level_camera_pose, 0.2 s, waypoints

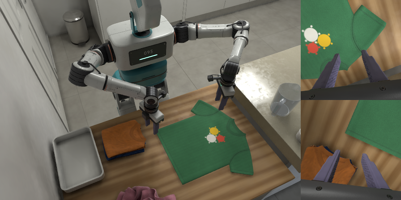R -14 1044 659, -1 100 0, 63 1 -78, 54. L 353 1025 798, -1 100 0, -11 0 99, 54. Base. Camera 1952, -2 78 63, 100 2 0
R496761415499600500563501422054 L588756449499600500489500599054 B500500500

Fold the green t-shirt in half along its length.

R504766414501600500552500415049 L594764450500600500476500597049
